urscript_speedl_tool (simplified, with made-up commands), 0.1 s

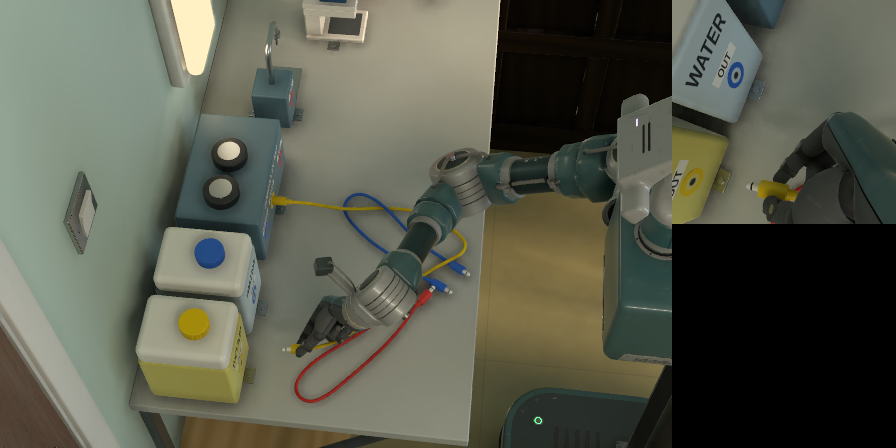R -128 1669 813, -64 62 -45, -2 57 82, 4, tips 16 33 124, 16 58 126, 7 45 63, -10 43 56, -22 42 51. Base. Camera 1736, -4 85 53, 100 4 0

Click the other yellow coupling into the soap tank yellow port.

speedl(in_tool([0.029, -0.026, 0.134, -0.08, 0.18, 0.35]), a=5)
rq_move(255)
set_thumb([0.000, 0.000, 0.000])
set_index([0.000, 0.000, 0.000])
set_middle([0.000, 0.000, 0.000])
set_ring([0.000, 0.000, 0.000])
set_little([0.000, 0.000, 0.000])
set_base([0.000, 0.000, 0.00])
